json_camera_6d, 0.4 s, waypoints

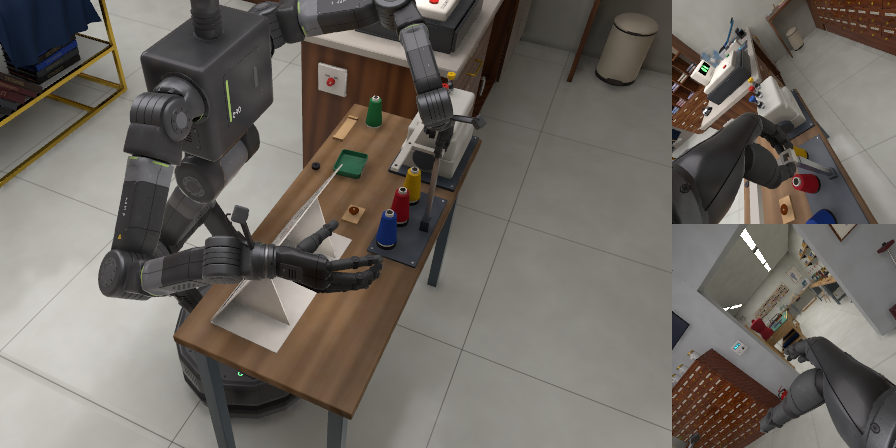R 30 34 1026, 79 -37 49, 61 53 -59, 96, tips 15 -12 123, 21 106 124, 4 106 125, -13 107 122, -28 104 102. L 266 -189 1520, -3 69 72, -37 66 -65, 17, tips 15 -29 124, 24 -60 126, 6 -62 125, -10 -38 59, -21 -39 53. Base. Camera 1240, 3 -70 -71
{"right": {"position": [0.030, 0.034, 1.026], "rotation": [0.047, -0.764, -0.643, 0.612, 0.531, -0.586], "gripper": 0.096, "thumb": [0.015, -0.012, 0.123], "index": [0.021, 0.106, 0.124], "middle": [0.004, 0.106, 0.125], "ring": [-0.013, 0.107, 0.122], "little": [-0.028, 0.104, 0.102]}, "left": {"position": [0.266, -0.189, 1.520], "rotation": [0.928, 0.285, -0.241, -0.372, 0.661, -0.652], "gripper": 0.017, "thumb": [0.015, -0.029, 0.124], "index": [0.024, -0.060, 0.126], "middle": [0.006, -0.062, 0.125], "ring": [-0.010, -0.038, 0.059], "little": [-0.021, -0.039, 0.053]}, "base": [0.000, 0.000, 0.000]}

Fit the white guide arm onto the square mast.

{"right": {"position": [0.030, 0.034, 1.026], "rotation": [0.047, -0.765, -0.643, 0.612, 0.530, -0.587], "gripper": 0.096, "thumb": [0.015, -0.012, 0.123], "index": [0.021, 0.106, 0.124], "middle": [0.004, 0.106, 0.125], "ring": [-0.013, 0.107, 0.122], "little": [-0.028, 0.104, 0.102]}, "left": {"position": [0.265, -0.182, 1.527], "rotation": [0.928, 0.285, -0.241, -0.372, 0.661, -0.652], "gripper": 0.002, "thumb": [0.017, -0.050, 0.117], "index": [0.022, -0.050, 0.123], "middle": [0.005, -0.053, 0.121], "ring": [-0.010, -0.038, 0.059], "little": [-0.020, -0.039, 0.052]}, "base": [0.000, 0.000, 0.000]}
